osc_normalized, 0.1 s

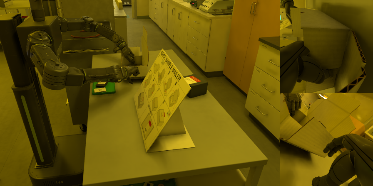R 540 -203 69, 41 36 -84, 51 67 54, 54, tips 12 6 104, 20 72 105, 5 73 105, -9 34 56, -18 33 50. L 580 148 26, 65 -13 -75, 13 99 -5, 0, tips 12 -35 104, 20 -44 106, 6 -44 104, -9 -36 47, -18 -35 43. Base. Camera 404 -1365 621, 12 86 -49, 99 -15 -2

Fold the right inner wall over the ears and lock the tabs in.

[0.000, 0.000, 0.000, 0.000, 0.000, 0.000, -0.35, 0.000, 0.000, 0.000, 0.000, 0.000, 0.000, 0.000, 0.000, 0.000, 0.000, 0.000, 0.000, 0.000, 0.000, 0.000, 0.000, 0.000, 0.000, 0.000, 0.000, 0.000, 1.00, 0.000, 0.000, 0.000, 0.000, 0.000, 0.000, 0.000, 0.000, 0.000, 0.000, 0.000, 0.000, 0.000, 0.000, 0.000, 0.000, 0.000, 0.000]
